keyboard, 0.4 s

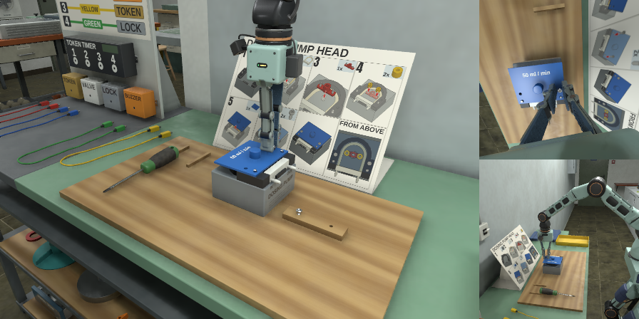R 60 273 625, 1 100 0, 45 0 90, 15. Base. Camera 1191, 0 45 89, 100 0 0

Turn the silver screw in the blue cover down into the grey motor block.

> f1 s5 q47 x15
